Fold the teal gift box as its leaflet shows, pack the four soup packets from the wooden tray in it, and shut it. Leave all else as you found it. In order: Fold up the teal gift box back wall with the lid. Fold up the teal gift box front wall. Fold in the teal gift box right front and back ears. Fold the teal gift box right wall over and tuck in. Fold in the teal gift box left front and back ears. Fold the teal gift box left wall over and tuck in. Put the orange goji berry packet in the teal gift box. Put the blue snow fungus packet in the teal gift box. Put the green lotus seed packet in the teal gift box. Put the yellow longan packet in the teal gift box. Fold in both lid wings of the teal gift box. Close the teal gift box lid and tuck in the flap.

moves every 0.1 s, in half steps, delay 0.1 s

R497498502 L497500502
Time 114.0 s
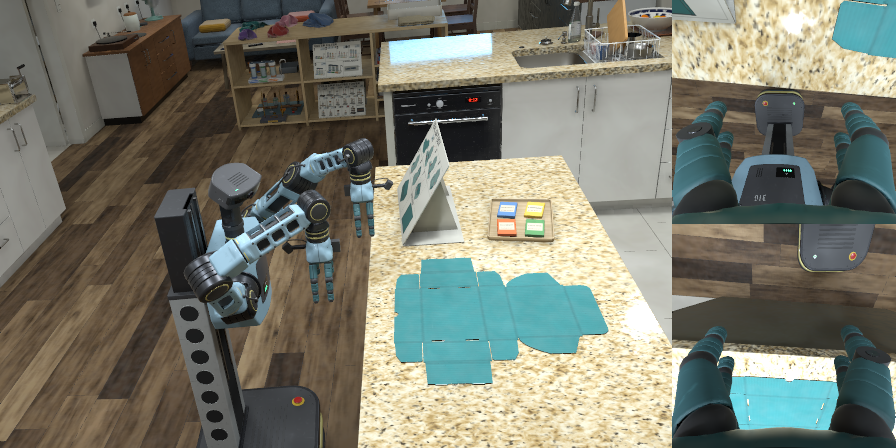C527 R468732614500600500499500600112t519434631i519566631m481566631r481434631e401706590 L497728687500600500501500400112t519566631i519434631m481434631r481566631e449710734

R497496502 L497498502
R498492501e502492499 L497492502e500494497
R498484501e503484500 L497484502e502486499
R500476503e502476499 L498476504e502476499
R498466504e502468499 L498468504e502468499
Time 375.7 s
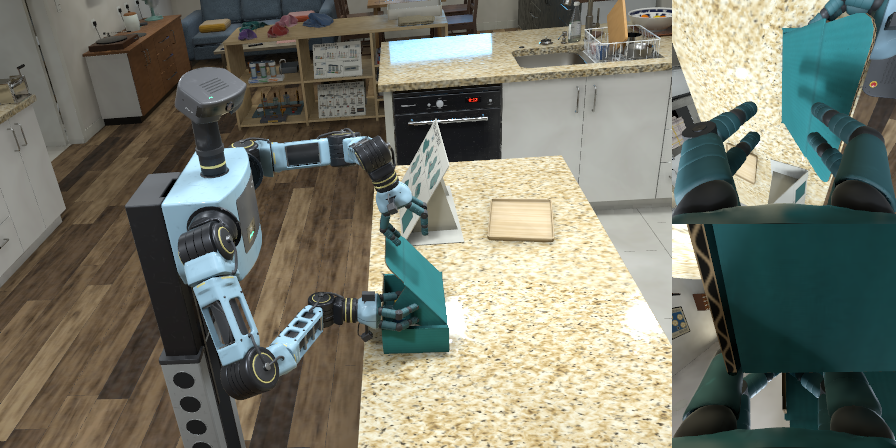C527 R522736580599507492509498600000t518494629i519506630m481506628r481494628e433720518 L525695606534594498406534506054t518535631i519465631m481465631r481535631e488666678

hold
hold
L498500504
hold
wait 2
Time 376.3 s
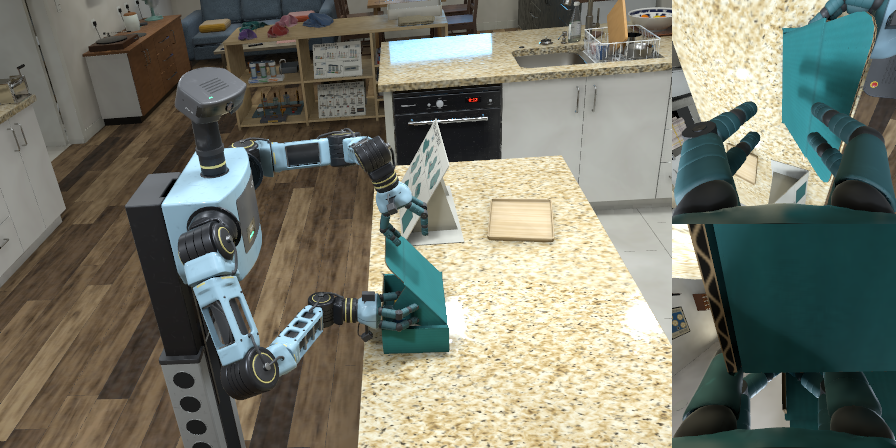C527 R522736580599507492509498600000t518494629i519506630m481507628r481494628e433720518 L525695606534594498406534506054t518535631i519465631m481465631r481535631e488666678

hold
L486510505500500507500
L475524506499502513500e501504512
L466534507500502514500e500500514
Rt500524485i500462468m500467474 L462538509501502512500e500498514
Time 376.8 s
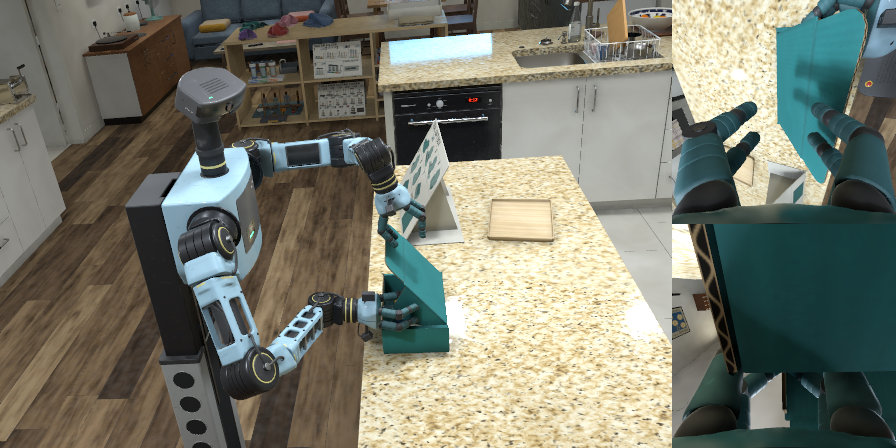C527 R522736580599507492508498600000t518494629i519506630m481507628r481494628e433720518 L522699607529596498405530507054t518535631i519465631m481465631r481535631e488667680

L460538506501500509500
L460540506
L466546504t500501501
L476550504
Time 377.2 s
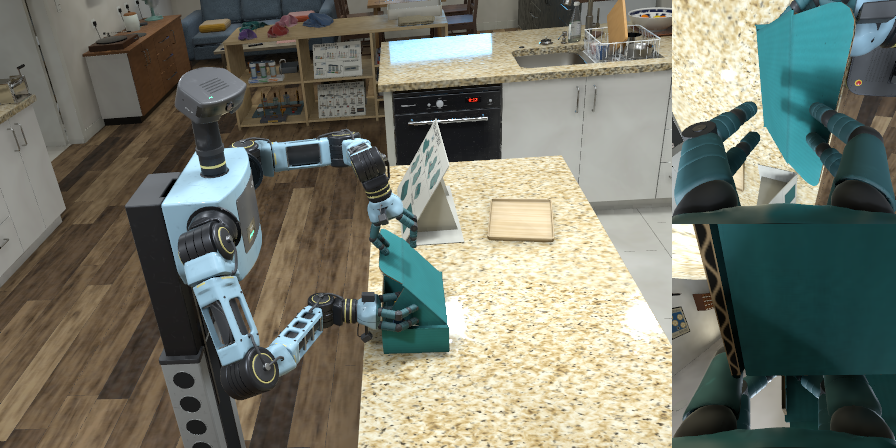C527 R522736580599507492508498600000t518493630i519506630m481506628r481494627e433720518 L516705608526597498404526507051t518532630i519465631m481465631r481532630e488669682

L485556503t500504501r500504501
L494558502
L504558502t500505501r500504501
L512556499r500504501
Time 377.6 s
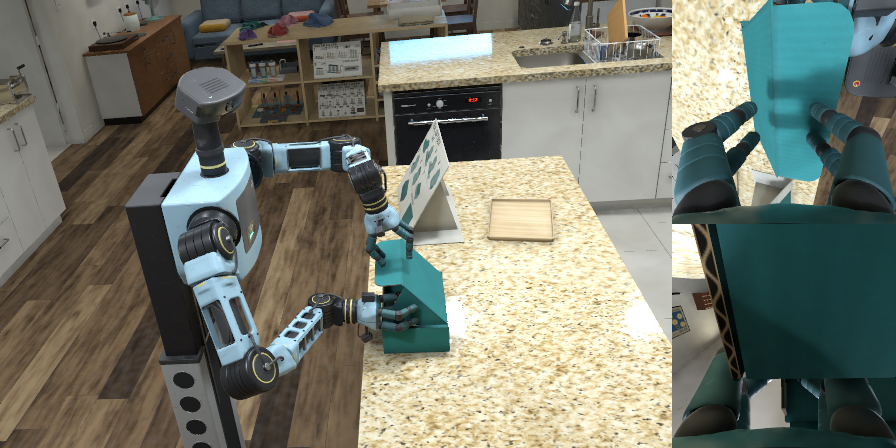C527 R522736580599506492508498600000t518493630i519506630m481506628r481494627e433720518 L515713608525597498404525507052t518533631i519465631m481465631r481534631e487673683

L520552501t500505501
Rt500519489i500469477m500474482r500525482 L524548500t500504500r500501500
Rt500507497i500488494m500490495r500509495 L523534501r500499500
R497498500498500501500t500499500i500501500m500501500r500499500 Lt500501500i500501500m500502500
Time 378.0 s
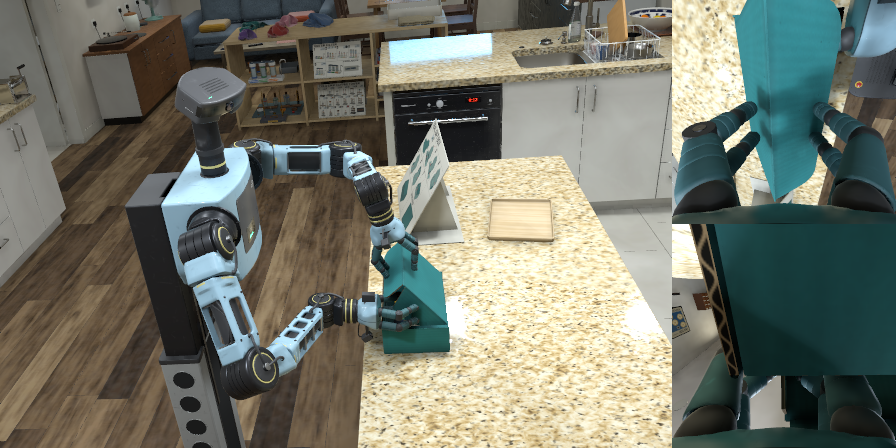C527 R522736580599506491509498600000t518493630i519506630m481507628r481494628e433720518 L518720608525597498403525507057t518538631i519465631m481465631r481537631e487676682

R497496500498498501500t500497500i500503500m500503500r500497500 Lt500494499i500508499m500508499r500491499
R493496500498498504500t500496500i500505500m500505500r500496500 Lt500492499i500509499m500509499r500489499
R465496502t500484500i500518500m500517501r500483502 Li500508499
R430496505t500484501m500520502r500482503
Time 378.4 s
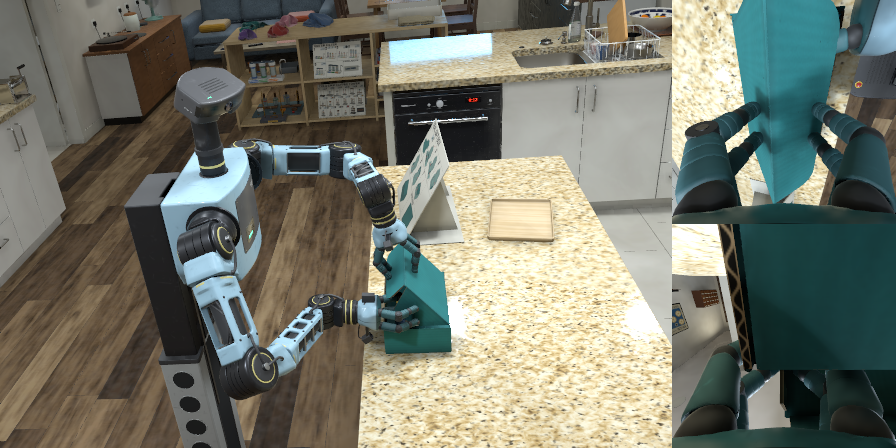C527 R521736579599506492508500600009t518486630i519512630m481513629r481488628e432720517 L519721607524597498403524507050t518535630i519469631m481469631r481535630e487676682

R403496507501498502500t500488501i500513501m500521502r500488503e462496478
R397498503t500496500m500516500r500495501e458492475
R417500475m500511500e461476462 Lt500497500r500494500
R444500444505500504500t500494500i500507500m500513499r500493500e463456443 Lt500498501i500503500m500502500r500497501
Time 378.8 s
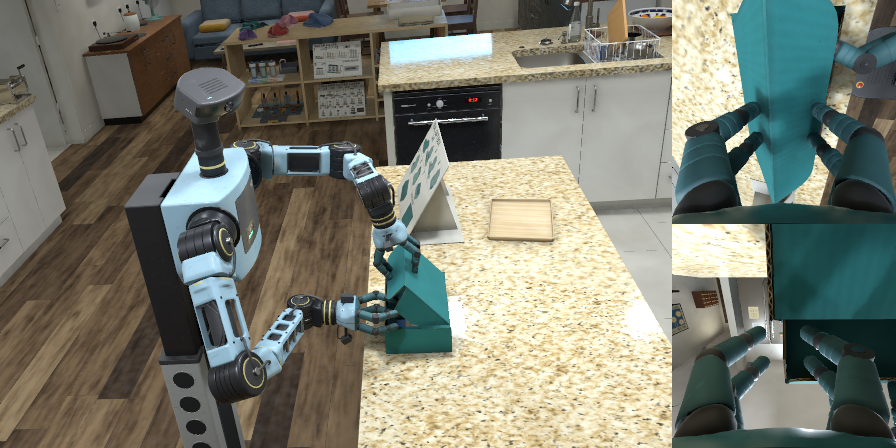C527 R506736579599507493507500600033t518475631i519525631m481534630r481476631e426718513 L518721607525597498403525507049t519534630i519470631m481469631r481534630e487676682

R477496418513500515500t500482500i500519500m500523498r500481500e472428425 Lt500500501i500501500m500501500r500498501
R505488406523498530500t500471501i500530500m500527499r500470501 Li500499500m500499500r500499500
R532478409537496550500t500473500i500528500m500518500r500472500 Li500498500r500499500
R549472420548496564500m500507501 Lt500500499m500498500r500499500
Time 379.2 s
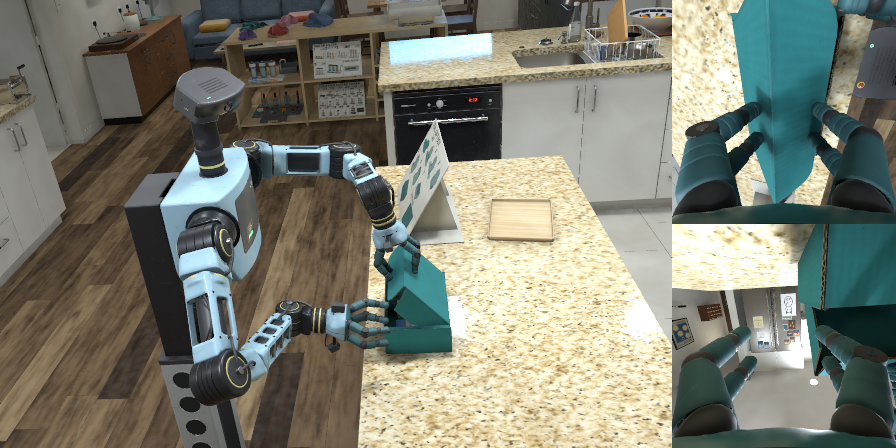C527 R505735565598521495507490599084t518449632i519549632m481558630r481451632e422704500 L519721607525597498404525507050t518535631i519469631m481469630r481535631e487677682

R562464435559502574500
R573458451566510573500 Lt500501500i500498501m500498501r500500499
R587452471571524570500 Lr500501500
R598450487572536564500
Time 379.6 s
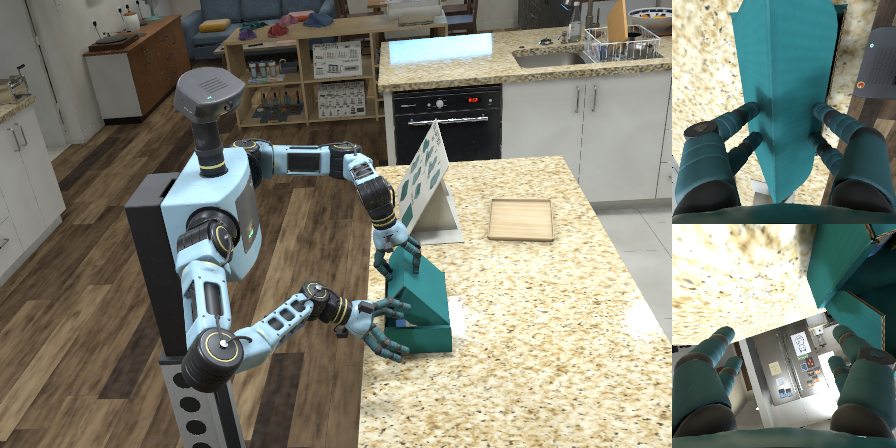C527 R517730555582557505521462590099t518442631i519558631m481558631r481443631e425688493 L519722607525597499404525507053t518536631i519467631m481467631r481535631e487677682

R608452508572546562500 Lm500499500
R610458525572552557500
R610468550569556554500
R609480572566560549500e637536605 Lr500499500
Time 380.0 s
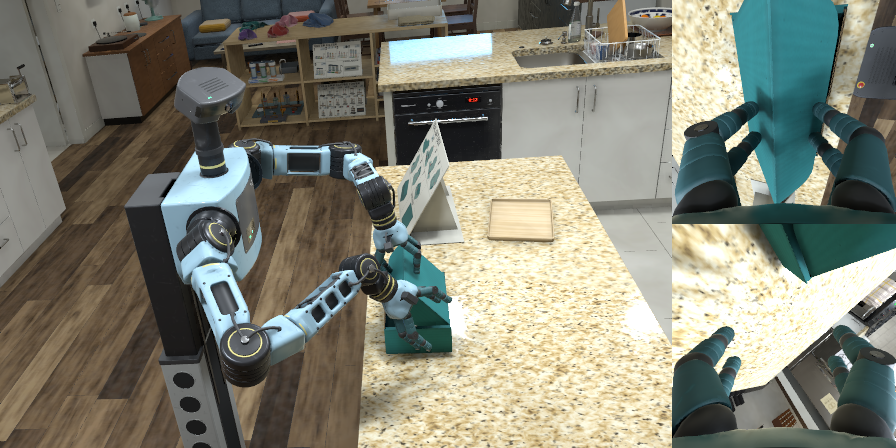C527 R535724557562578512558444559100t518442631i519558631m481558631r481442631e443694501 L519722607525597499404525507054t518536631i519467631m481466631r481536631e487677682

R608492595561566545500 Lt500499500i500501500m500501500r500498500
R604502610556568541500
R595514619550566536500 Li500502499m500502500
R584524620541558530500 Li500501499
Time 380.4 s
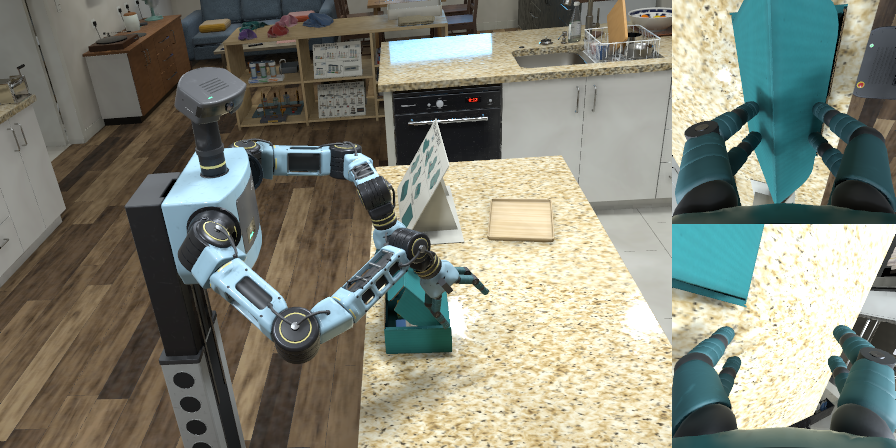C527 R552724573547586520586450513100t518442631i519558631m481558631r481442631e464697522 L519722607525597498403525507053t519536631i519467631m481467631r481536631e487677682

R563538615529544521500 Lm500500499
R545550606519530513500 Li500499500m500499500r500499500
R524560593
R511566578506508501500
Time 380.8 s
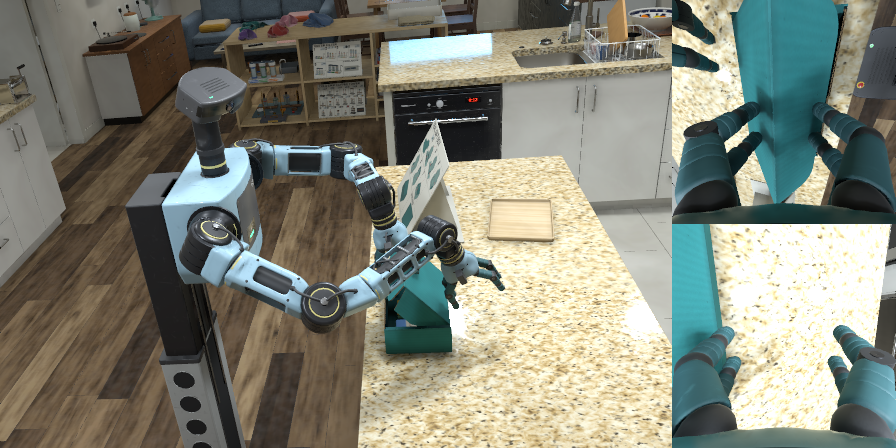C527 R561730590542588524591460489100t518442631i519558631m481558631r481442631e473697540 L519722608525597498403525507052t519536631i519468631m481467631r481536631e487677682

R499566557 Li500499500
R494562541
R489544522
R488524511499500498500
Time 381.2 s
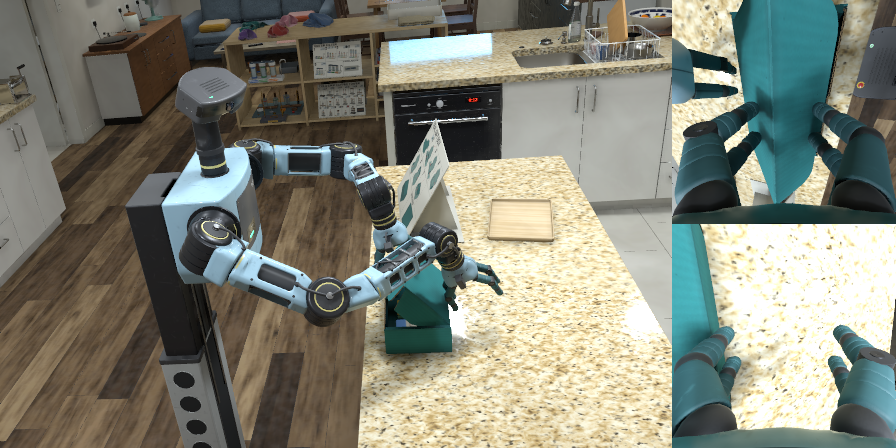C527 R561740598542587524591460487100t518442631i519558631m481558631r481442631e473700546 L519722608525597498404525507053t519536631i519467631m481467631r481536631e487677682

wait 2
Rr500497500
Rr500496499
hold
Rr500495499
R500502500r500494499 L501504502
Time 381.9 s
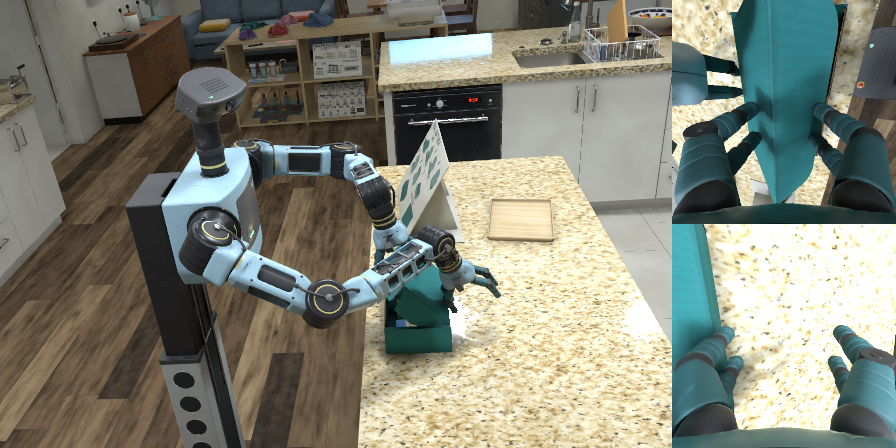C527 R561741599542588524591460487100t518442631i519558631m481558631r481445632e472701546 L519722608525597498403525507053t519536631i519467631m481467631r481536631e487677682

R507502500 L501512502
R512502499r500494498 L501520502
Rr500495498 L503524500
Rr500499499 L503526500r500500501
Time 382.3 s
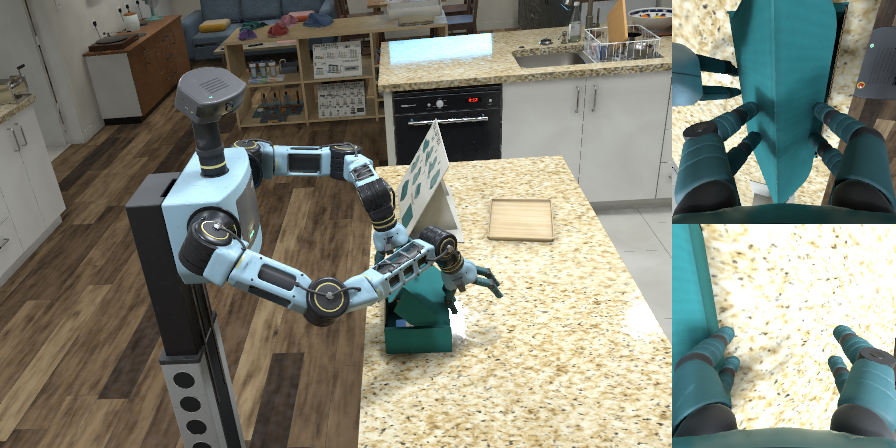C527 R562741598542588524591460487100t518442631i519558631m481558631r481439630e473700547 L519724607525597498403525507053t519536631i519467631m481467631r481535631e487678682

Rr500502501 L500528500r500499500
Rr500503501 L498528501t500502500i500498500m500498500r500502500
R497500500 L497528502
L498528501t500502500i500498500m500498500
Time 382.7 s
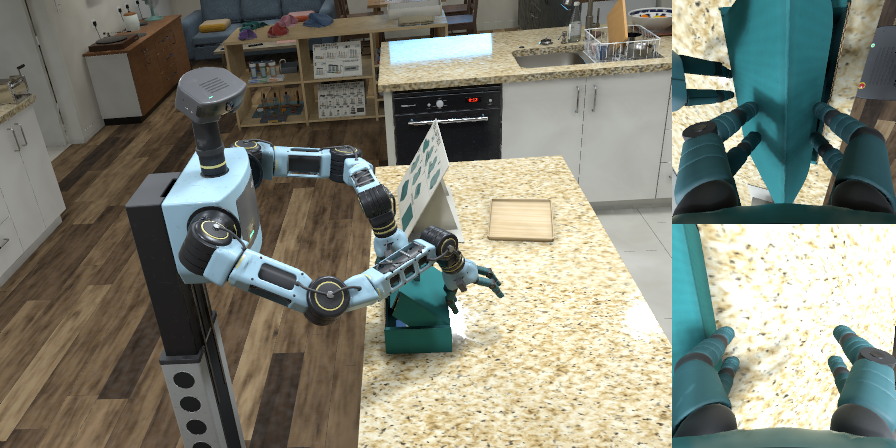C527 R562741598542587524591460487100t518442631i519558631m481558631r481441631e473700547 L519728607525597498404525507056t519538631i519466631m481465631r481538631e486680682

L498530501t500503500i500496500m500496500r500503500
L501530502t500504500i500495500m500495500r500504500
L501532502i500495500m500495500
L503530500t500509500i500488500m500488500r500508500
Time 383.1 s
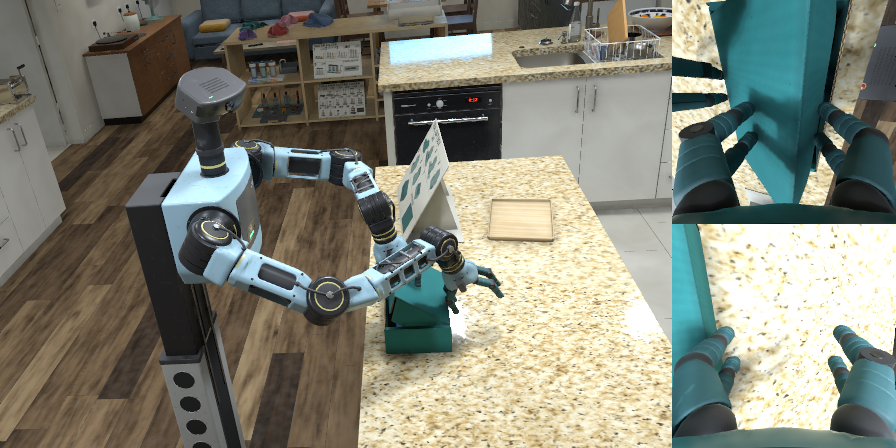C527 R562741598542587524591460487100t518442631i519558631m481558631r481441631e473700547 L518733608525597498404525507066t519543631i519461631m481461631r481543630e486682683

L503528500t500509500i500487500m500488499r500508500
L503526500i500488500m500488499r500507500e499504498
L501526502t500503500
L498522501500500503500t500499500i500501500m500501500r500497501
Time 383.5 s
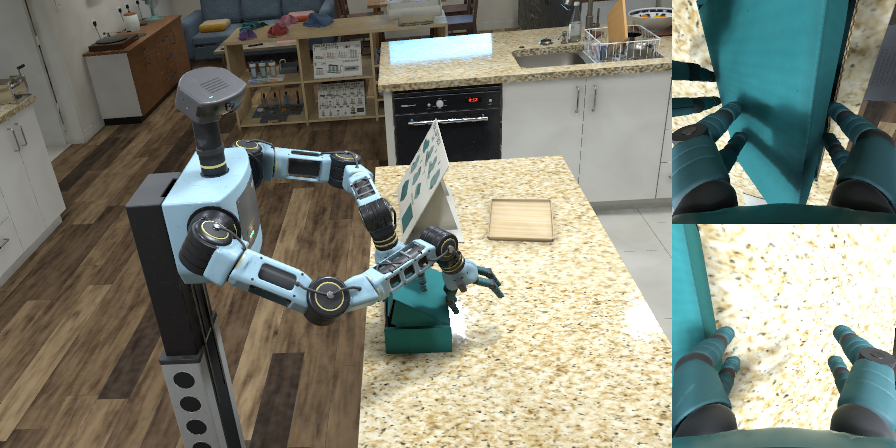C527 R562741598542587524591460487100t518442631i519558631m481558631r481441631e473700547 L519737608526597499404526507088t519552631i519448631m481448630r481552630e486683682

L496516501500500510500t500492501i500514501m500514501r500487501
L496512501501500519500i500516501m500516501
L496512501502500523500
L494510502502500523500
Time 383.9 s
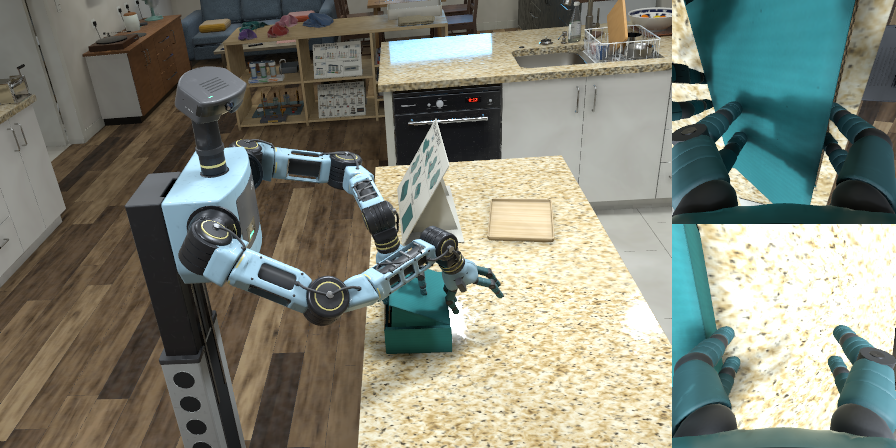C527 R562741598542587524591460487100t518442631i519558631m481558631r481441631e473700547 L519739608519598499402519507079t519547631i519452631m481452630r481546631e485684681

Lt500497500i500510501m500510501
Lt500494500i500513500m500513501r500490500
Li500514500m500514501r500489500
Lt500493500i500516500m500516500r500488500
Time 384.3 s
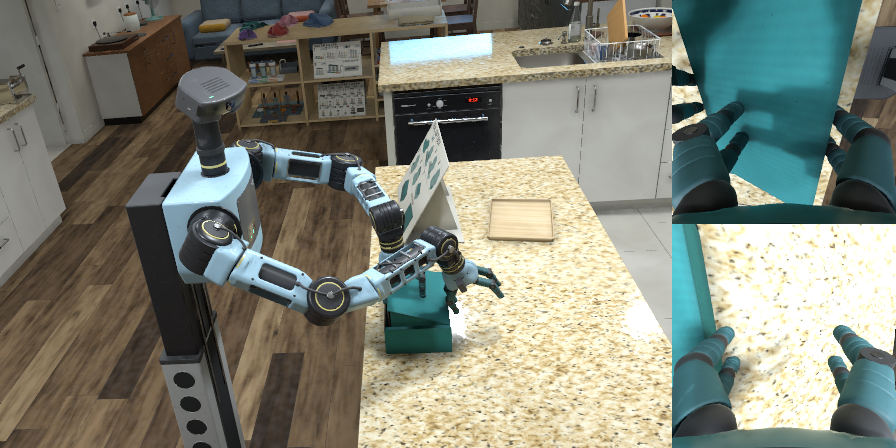C527 R562741598542587524591460487100t518442631i519558631m481558631r481441631e473700547 L518739608514599499401514507077t519545631i519452631m481452631r481545631e486684681

Lt500495500i500513501m500513501r500491500
Lt500498500i500510501m500511501r500494500
Li500508501m500509501r500497500
R497494495 L493504500t500500499i500505501m500506501r500498500
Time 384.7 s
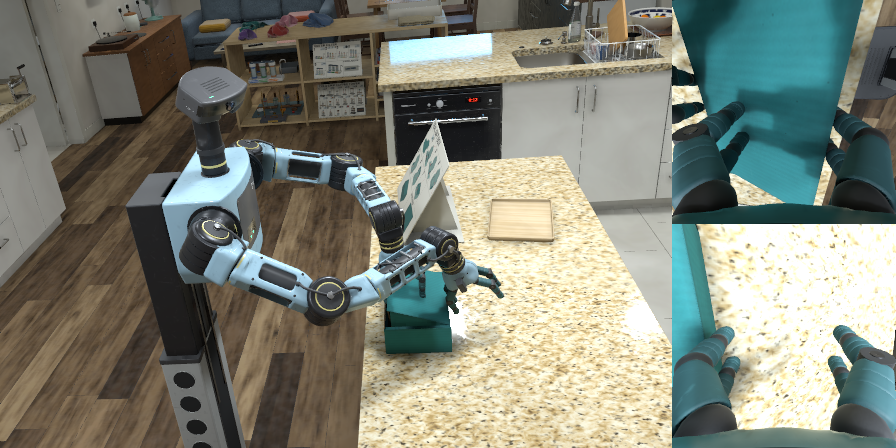C527 R562741598542587524591460487100t518442631i519558631m481558631r481441631e473700547 L518739608514599499401514507075t519544631i519452631m481452631r481543631e485684681

R497476475 L485502503502502513500t500499500i500502500m500502500r500499500
R497458451 L478500503502502520500t500501500i500499500m500499500r500501500
R492446423 L472500502503502525500t500502501i500499500m500499500r500502500
R483444399 L470502502502500528500t500505500i500499500m500499500r500505500
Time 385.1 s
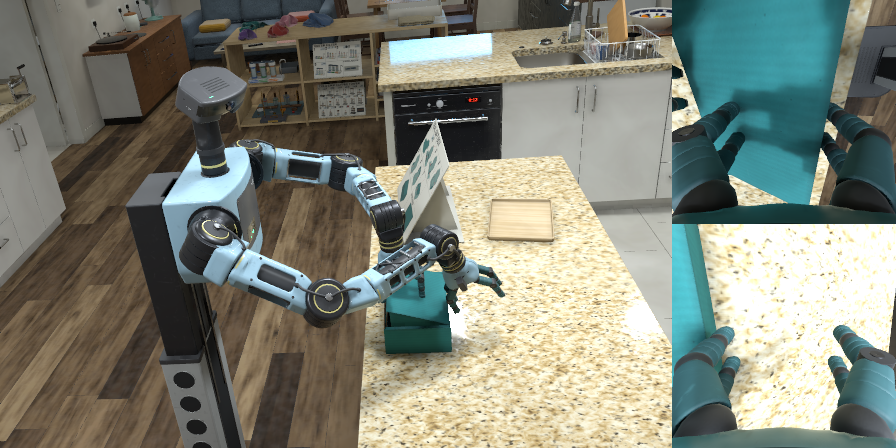C527 R562736592543587524590459487100t518442631i519558631m481558631r481441631e472699542 L516739608507600499401507508083t519546631i519447630m481447630r481546631e485684680

R473446382e475492412 L472510502502500528500t500506500i500498501m500498501r500507500
R467448372e469490407 L475516503502500528500
R465450366e463486409 L484516501i500502502m500502502r500503500
R466454375 L488514501
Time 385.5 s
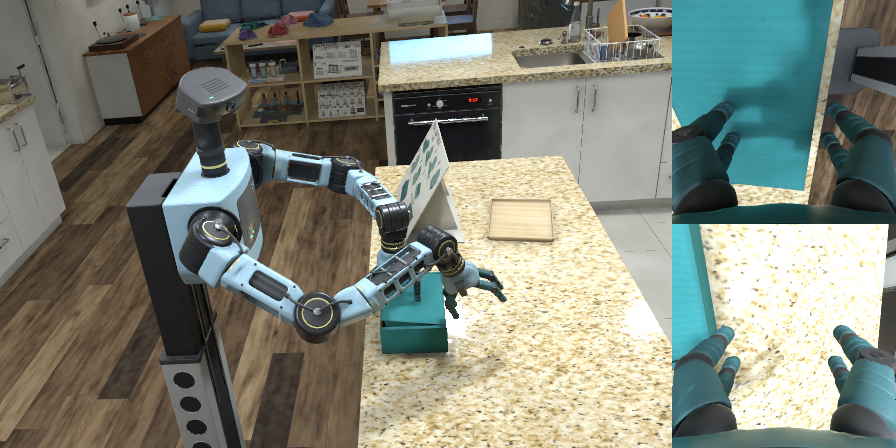C527 R558728572543587524590459487100t518442631i519558631m481558631r481442631e467698527 L512741608494600501400494508094t519552631i519441630m481441630r481552631e485686678

R475466412 L494512502i500507502m500506502
R485482454 L494514502i500508502m500507502
Li500508502m500508502
Li500508502
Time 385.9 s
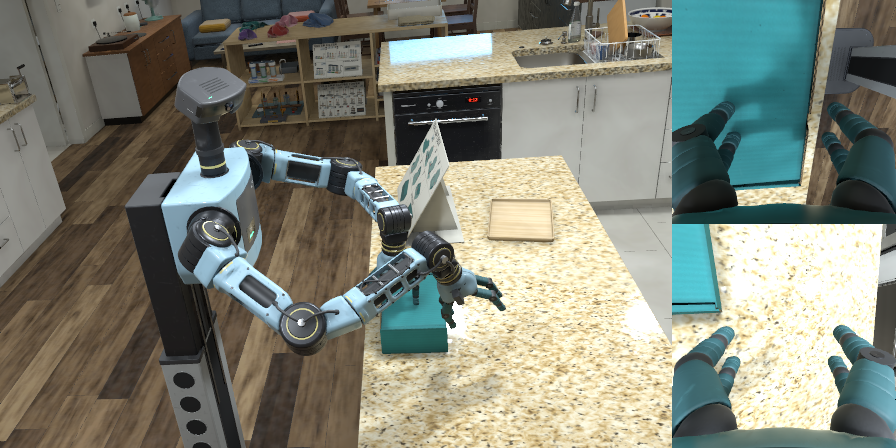C527 R555724561543587524590459487100t518442631i519558631m481558631r481442631e463697521 L512742608493600501401493508093t519552631i519443631m481443631r481552631e485686678

Li500509502m500508502
Lm500509502
Li500509502
Li500510501m500509501
L495496506m500509501
L494478509i500510501m500510501
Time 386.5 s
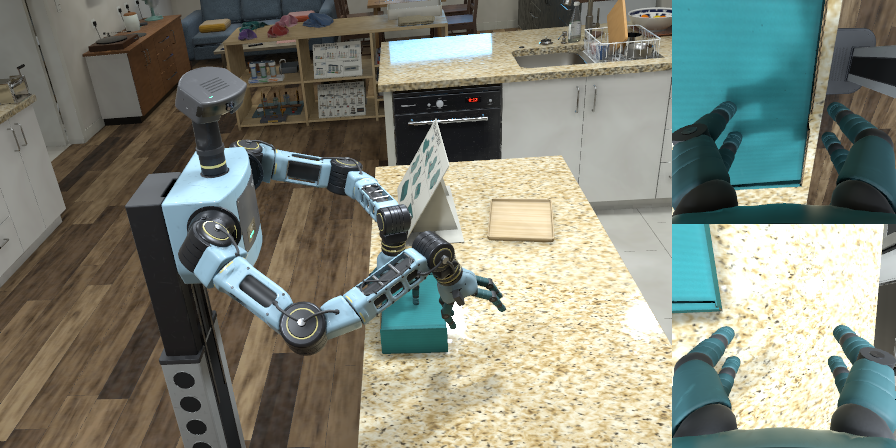C527 R555724561542587524591460487100t518442631i519558631m481558631r481442631e463697521 L512742608494600501400494508091t519552631i519445631m481445631r481552631e485686678

L493458522i500508501
L493440539i500502500m500501500
L489432564i500496499m500496499
L486426585i500495499m500495499e495468577
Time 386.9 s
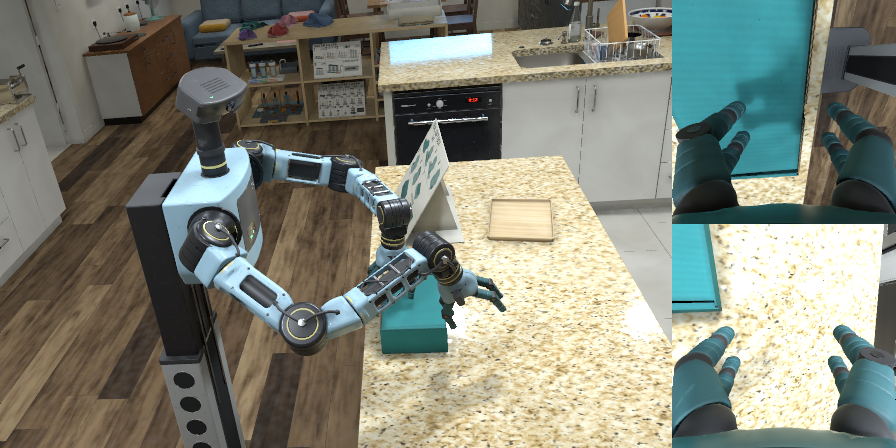C527 R555724561542587524591460487100t518442631i519558631m481558631r481442631e463697521 L511735612492600501401492508083t519552631i519453632m481453632r481552631e485684684

L483424602
R497498502 L484422609
L482424613e475464590
L482424613i500499500e469450592
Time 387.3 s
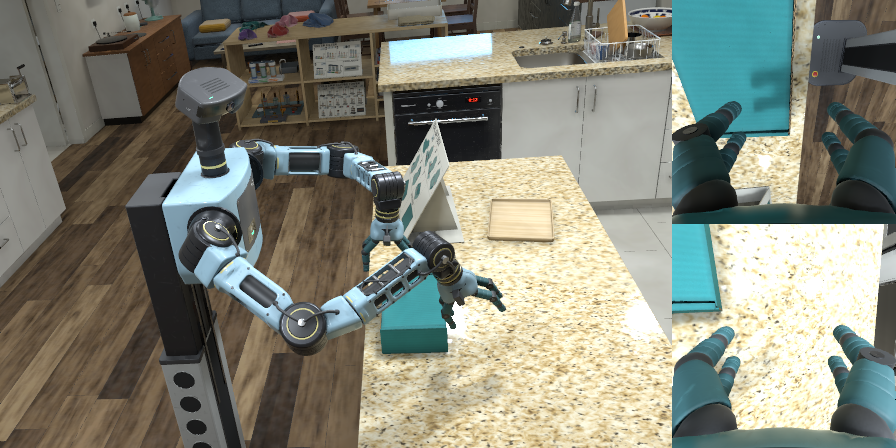C527 R555724561542587524591460487100t518442631i519558631m481558631r481442631e463697520 L509723627492600500401492508087t519552631i519449631m481449631r481552631e482679699

L484438592e473450573
L489460557e483468541
hold
hold
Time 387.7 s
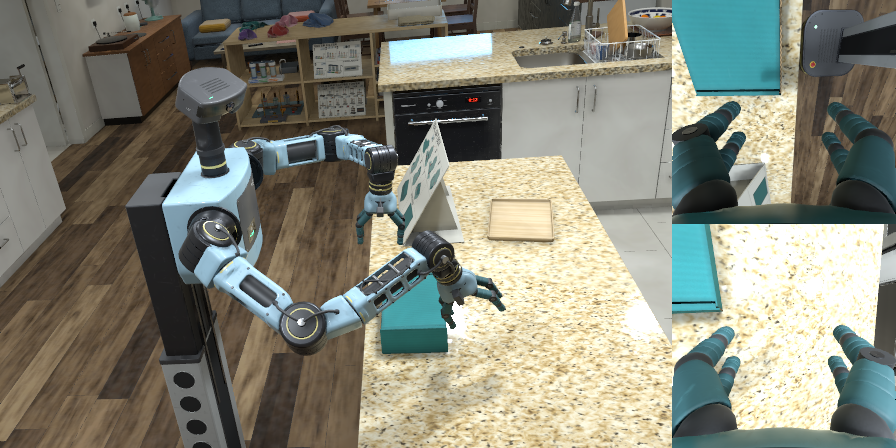C527 R555723561542587524591460487100t518442631i519558631m481558631r481442631e463697521 L507714641492600500401492508088t519552631i519448631m481448631r481552631e479673709

L498498501501500502500
hold
hold
hold
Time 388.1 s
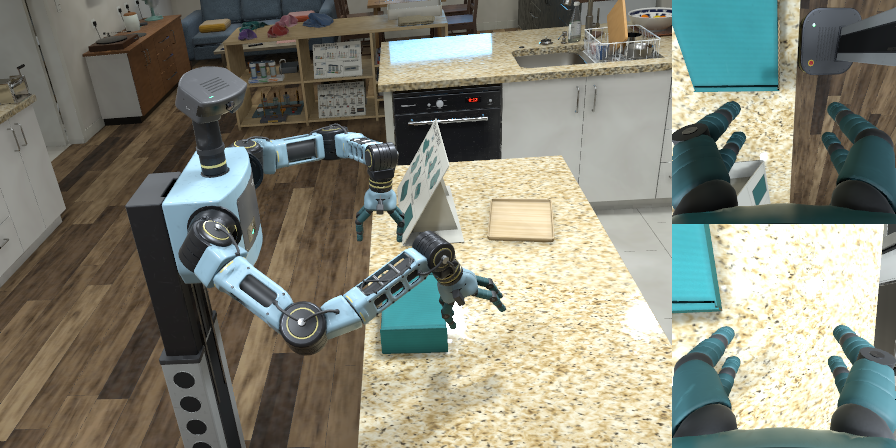C527 R555724561542587524591460487100t518442631i519558631m481558631r481442631e463697521 L507714641491600501401491508088t519552631i519448631m481448631r481552631e479673709

hold
hold
hold
hold
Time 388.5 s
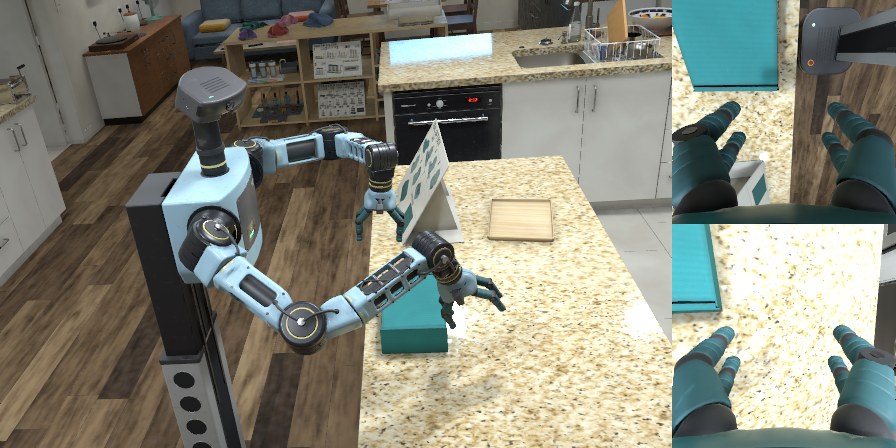C527 R555724561542587524591460487100t518442631i519558631m481558631r481442631e463697521 L507714641491600501401491508088t519552631i519448631m481448631r481552631e479673709

hold
hold
hold
hold
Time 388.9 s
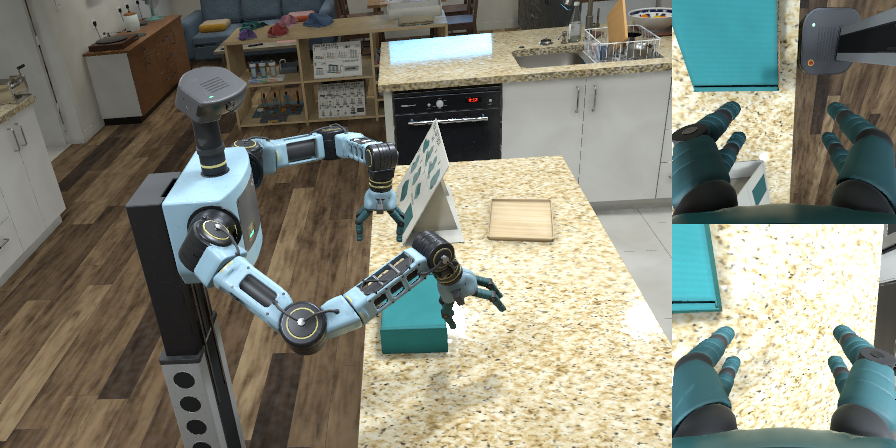C527 R555724561542587524591460487100t518442631i519558631m481558631r481442631e463697521 L507714641491600501401491508088t519552631i519448631m481448631r481552631e479673709

done
